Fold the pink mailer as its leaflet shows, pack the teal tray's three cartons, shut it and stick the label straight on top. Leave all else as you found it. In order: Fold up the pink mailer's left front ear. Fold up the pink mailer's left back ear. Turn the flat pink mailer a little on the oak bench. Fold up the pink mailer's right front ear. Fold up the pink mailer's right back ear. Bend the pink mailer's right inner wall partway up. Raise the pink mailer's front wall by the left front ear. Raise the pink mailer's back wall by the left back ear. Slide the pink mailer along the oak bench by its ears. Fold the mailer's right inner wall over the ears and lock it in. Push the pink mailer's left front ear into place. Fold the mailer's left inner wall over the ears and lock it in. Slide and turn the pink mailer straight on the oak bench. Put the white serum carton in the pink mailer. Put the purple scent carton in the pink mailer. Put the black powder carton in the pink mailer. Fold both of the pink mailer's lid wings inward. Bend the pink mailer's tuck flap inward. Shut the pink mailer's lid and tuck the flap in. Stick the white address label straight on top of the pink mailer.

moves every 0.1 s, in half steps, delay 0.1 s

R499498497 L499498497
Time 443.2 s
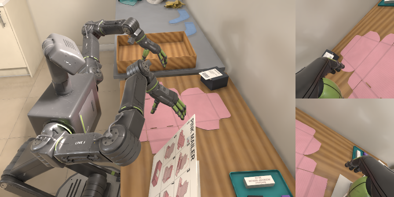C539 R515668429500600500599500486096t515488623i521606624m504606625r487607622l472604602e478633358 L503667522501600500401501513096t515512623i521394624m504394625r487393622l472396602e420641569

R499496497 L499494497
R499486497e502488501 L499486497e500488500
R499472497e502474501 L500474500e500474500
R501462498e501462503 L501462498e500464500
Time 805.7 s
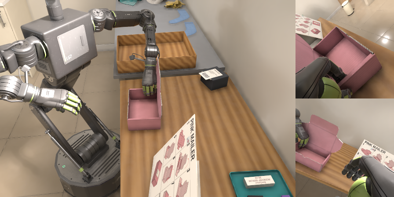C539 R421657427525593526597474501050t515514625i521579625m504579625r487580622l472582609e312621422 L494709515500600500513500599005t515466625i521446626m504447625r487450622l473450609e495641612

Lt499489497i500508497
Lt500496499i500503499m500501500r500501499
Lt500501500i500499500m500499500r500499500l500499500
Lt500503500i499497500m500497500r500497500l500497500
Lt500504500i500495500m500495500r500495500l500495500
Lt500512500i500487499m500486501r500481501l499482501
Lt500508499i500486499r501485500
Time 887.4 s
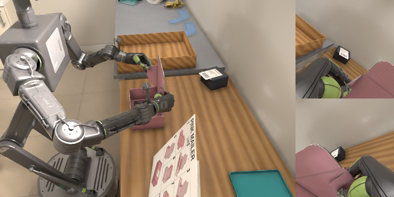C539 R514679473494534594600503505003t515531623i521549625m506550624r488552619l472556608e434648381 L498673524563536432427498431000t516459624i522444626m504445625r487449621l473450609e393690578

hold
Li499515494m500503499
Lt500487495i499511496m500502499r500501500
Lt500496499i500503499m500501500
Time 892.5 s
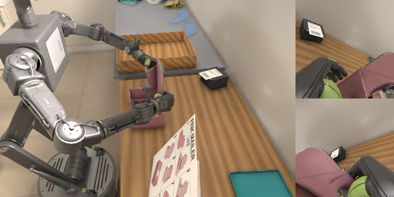C539 R514679473494534594600503505003t514530624i521548624m505549623r488551621l472556608e434648381 L506680517510533406402485484048t515486624i521422625m504423625r488422622l473419610e417657605

L503496483500500496500i500505500m500505500r500506500l500503500
L501496487500500496500t500501500i500505500m500505500r500506500l500503500
L501496487500500496500i500505500m500505500r500506500l500503500
L501496487500500493500t501502500i500505500m500505500r500506500l500504500
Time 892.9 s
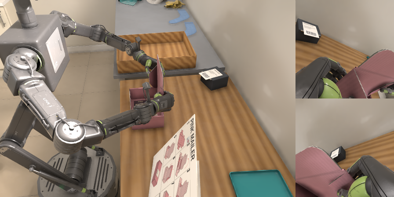C539 R514679473494534594600503505003t514530624i521548624m505549623r488551621l472556608e434648381 L507680514510534406402488485039t514482624i521428625m504429625r488429622l473423610e418659603

L500496488501498491500i500505500m500505500r500506500
L501496491502498494500i500505500m500505500r500501499l500504500
L500494488500500496500i500505500m500505500l500504500
L499494490500500496500i500505500m500505500l500504500
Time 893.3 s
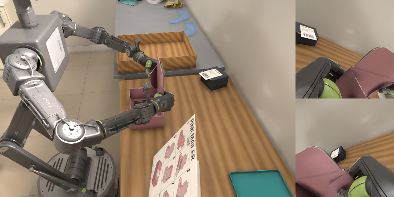C539 R514679473494534594600503505003t514530624i521548624m505549623r488551621l472556608e434648381 L507679512512534407401493485035t514484624i521435625m504435625r488434622l472427610e418661601

L500496493502500494500i500505500m500500499l500505500
L500496493i500505500m500499500l500505500
L500496493500500496500t501494500i500502500m500502500l500508500
Ri498480489r500496498 L500496493500500496500t502477496i500509496m500507498r500501500l500509500
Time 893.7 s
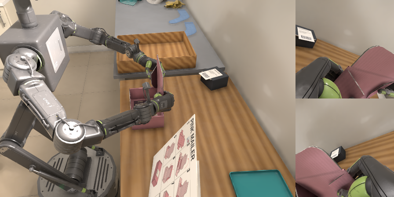C539 R514679473494534594600503505003t514530624i521548624m505549623r488551621l472556608e434648381 L508679510513534407401496485032t514485624i521440626m504437625r488433621l472433610e419663600

L500496493500500496500t504463489i499517492m500511496r500503499
L502496494500500496500t504461485i499521490m501511495r500504499l501504499
L500496496500500493500t502476490m501508496r500504499l501503499
Lt502477490i499521491m501511496
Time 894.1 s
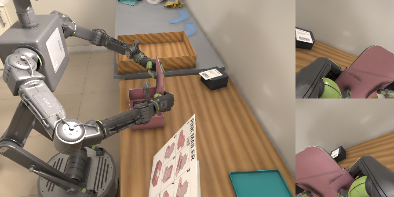C539 R514679473494534594600503506003t514530624i521548624m505549623r488551621l472556608e434648381 L508679509513534407401499485003t516463620i521446623m504444623r488436620l472442609e419664599

L498496499500500496500t502477490i498522490m500512496r500502500
Lt502475489i498523490m500512496r500502500
Lt503472488i498524489m500513495
hold
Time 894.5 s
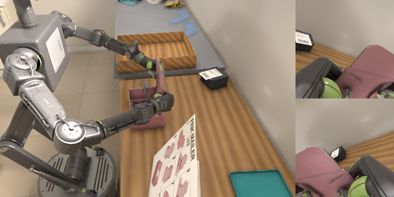C539 R514679473494534594600503506003t514530624i521548624m505549623r488551620l472556608e434648381 L509678509515534407401503485002t516465622i521448624m504447624r488439620l473444609e418664598

L496498495t503471487i498524488m501513494r500502500
hold
Lt503470486
Li498524487r500502500
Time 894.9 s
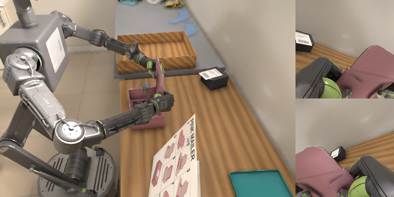C539 R514679473493534594600503506003t514530624i521548624m505549623r488551620l472556608e434648381 L509678510515534407401503485002t516466622i520449625m504448625r488441620l473444609e418664599

hold
hold
R495500490500506500500 L497498482500504500500t502469485r500502500
R488500478500510500500 L499498471500508500500
R485500474501510498500 L500498467500510500500
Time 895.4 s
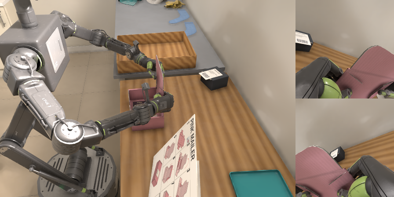C539 R513679471496534594600504503003t513530624i521548624m505549623r488551621l472556608e433647380 L509679508513534407401503487002t516466623i521449625m505448625r488444620l473444609e419664598

R485500474501510498500 L500498467499510502500r500502500
R485500474500510500500 L499496468500510500500
R486500477500508500500 L498496470500510500500
R491500487500506500500 L497498482r500502500
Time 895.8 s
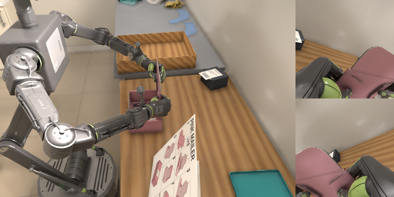C539 R511678465503534594600503496003t513530624i521548624m505549623r488551621l472556608e428646375 L509678502507534406400503494002t516466623i521449625m505448625r488446620l473444609e425661597

hold
L496498495
Lt502469485r501503499
hold
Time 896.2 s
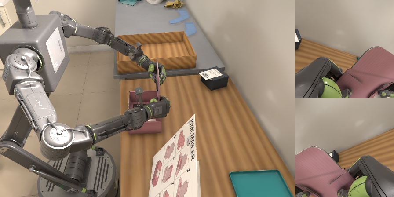C539 R510679464504534594600503495003t513530624i521548624m505549623r488551621l472556608e427645374 L509679501505534406400503495002t515466623i521449625m505448625r488447620l473444609e427660596

Rt501526491i498485492m500490494
Rt500509498i500495498m500496498r500499499
Rt500499500i500501500m499501500r500501500l500501500
Rt499497500i500503500m498503500r500503500l500504500
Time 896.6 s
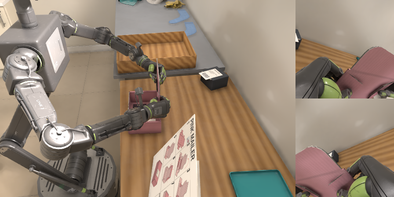C539 R510679463504534594600503495005t514529624i522548625m506549624r488551620l472556608e427645374 L509678500505534406400503495002t515466623i521450625m505449625r488447620l473444609e427660596

Rt500496500i500507501m500505500r500505500l500506500
Rt501486500i501525501m499518501r500519501l499514501
Rt502484499i499520500m499521501r500516501 Lt500472488i498521489m500511494
Rt502487499i499516499l500512501 Lt499479492i498517491m500509495r500501500
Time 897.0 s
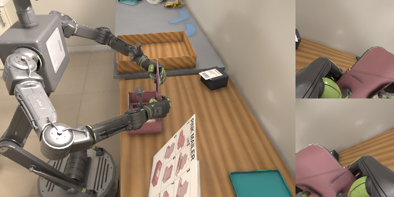C539 R510679464504534594600503494029t514518624i522564626m505562624r488564621l472567609e427645374 L509679500505534406400503496002t516466623i521450625m505449625r488448620l473444609e427660596

Rt502493500i499506500m500508501r500507500l501508500 Lt499480492
R497496501
Rt501501500r500504500 Lt499479492i498516492
Rt501503500
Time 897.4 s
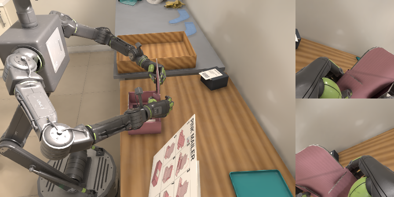C539 R510679464504534594600503494051t515508624i521574626m505574625r488574622l473577609e427645374 L509679500505534406400502496003t515467623i521450625m504449625r488448620l473444609e427660596

Rt500504500
Rt500505501
Rt500506501 Lt499475490i497518491r500502499
Rt500506501 Lt500471488i497520490m501510495r500503499
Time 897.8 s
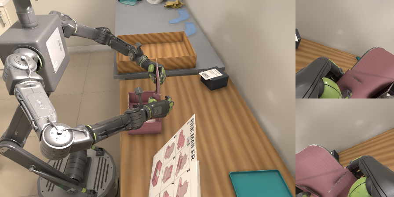C539 R510679464504534594600503494048t515511624i521574626m505574625r488575622l473577609e427645374 L509679500505534406400502496003t515468623i522450625m504449625r488448620l473444609e427660596

Rt500506500 Lt501468485i497522488m501511493
hold
Rt500504499 Lt499475490i498518491m499509495
Lt498479492i498516492m498507496
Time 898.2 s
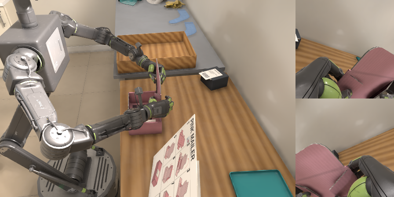C539 R510679464504534594600503494044t516515625i521574626m505574625r488575622l473577609e427645374 L509679500505534406400502496002t515467623i521450625m507450624r488449620l473444609e427660596

R497498498
R490500482500496500500 Li498516492
R481502462500494500500t499502500 Lt499474490i497517491m499508496
R483502449501496503500t499501500 Lt500471487i497519490m499509495r500503499
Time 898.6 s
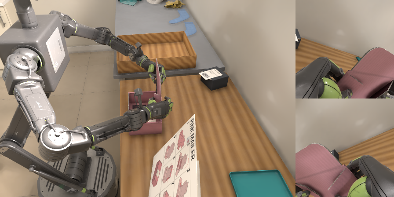C539 R509679461503534594600503496042t516517624i521574626m505574625r488575622l473577609e425646373 L509679500505534406400502496003t515468623i522450625m505450624r488449620l473444609e427660596

R490496441500498504500 Lt500472488
R499486433497500501500t500499500e475486480 Lt499479492i499516492m502507496r500502499
R503472428492500497500t500500501
R502448444482498491500t500502500 Lr501503499
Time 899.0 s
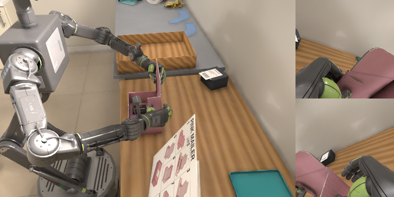C539 R507678447501536593600504497042t515517624i521574626m505574625r488575622l473577609e418646369 L509678500505534406400503496003t514468623i520450625m504450624r487449620l473444609e427660596

R500432467472498485500 Lr501502499
R497426482468498483500
R497428489467498484500
R497432493466498483500
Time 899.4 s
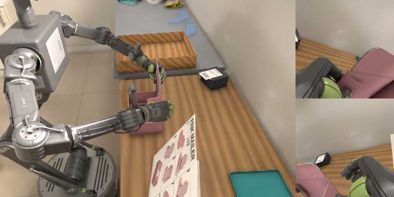C539 R508664440505553584600493499040t515519624i521574626m505574625r488575622l473577609e416633364 L509678500505534406400503496003t514468623i520450625m505450624r488449620l473444609e427660596

R496434502466500483500
R495442518467500484500
R497448531466500483500
R496456545466502483500
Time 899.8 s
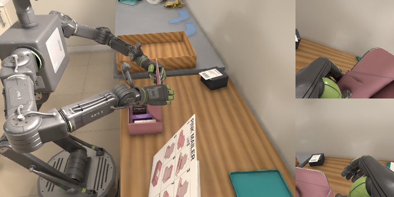C539 R508652441512572568598481503040t515519624i521574626m505574625r488575622l473577609e416621362 L509678500505534406400503496003t514468623i520450625m505450624r488449620l473444609e427660596

R495460556467504484500
R498464563468504483500e550478529
R497464564467504481500e558474539
R496466566466504483500e561472546 Le505492503
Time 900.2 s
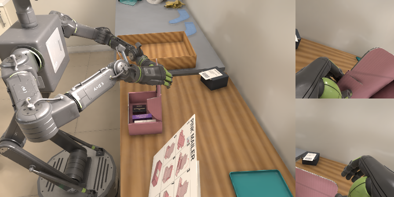C539 R508644452523585548595470506040t515519624i521574626m505574625r488575622l473577609e424616367 L509678500505534406400503496003t514468623i520450625m505450624r488449620l473444609e427660596

R495468568467504484500e564472552
R494470570468504483500e565468562 Lm499506496r500503498
R495474572468506483500
R495490579470506484500 Lm500506497
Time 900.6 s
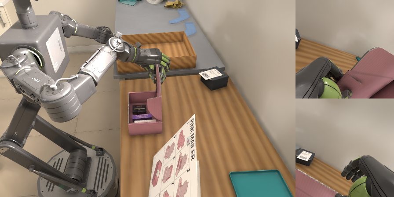C539 R508638466536590525591461512040t515519624i521574626m505574625r488575622l473577609e438610378 L509678500505534406400503496003t514468623i520450625m504450624r488449620l473444609e427659596

R495504587475506487500
R497514576484506492500
R497516557490504494500e536494567 Lt499477491i499517491
R496510528 Lt500473489i499519490m500508496
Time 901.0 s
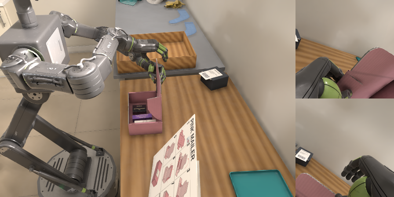C539 R508640483544590508588456515040t515519624i521574626m505574625r488575622l473577609e452606397 L509678500505534406400503496003t514468623i520450625m504450624r488449620l473444609e427659596

Lt501469486i498520489m500509495
R498500496500500500500 Lt501467485r501504498
Lt500470487i498519490m502508495r501503498
R498502499t500504500i500494500m499495500r500495500l500496500 Lt499478492i498515493m502506497r501502499
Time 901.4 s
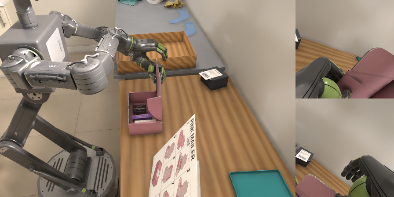C539 R508641485545589507588455515040t515519624i521574626m505574625r488575622l473577609e454605402 L509678500505534406400502496002t515468623i521451625m503450624r488450620l473444609e427659596

R498518496500498500500 Lt498479492r500502499
R497534493500496500500t500504500i500494500m500495500r500495500l500496500 Lm500506497
R496542491500496500500t500504500i500494500m500495500r500495500l500495500 Lt499477491i499517491
R495538492500496500500i500494500m500495500r500495500 Lt500473489i499519490m501508496r501503498
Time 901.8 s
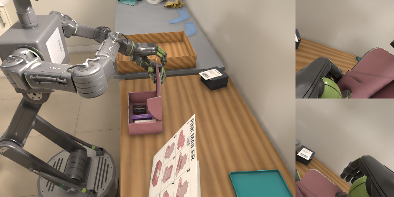C539 R508646485545589508588455516030t515523624i521567626m504569625r488569622l473573609e454608401 L509678500505534406400503496003t514468623i520450625m504450625r488449620l473444609e427659596

R496522495t500504500i500494500m500494500r500495500l500495500 Lt501469486i498520489m501509495
Rt500504500i500494500m500494500r500495500l500495500 Lt500473489i498518491m500507496
R498498499t500504500i500494500m500494500r500495500l500495500 Lt500469486i498519489m500508495
Rt500504500i500494500m500494500r500495500l500495500 Lt501468485i497520489m500509495
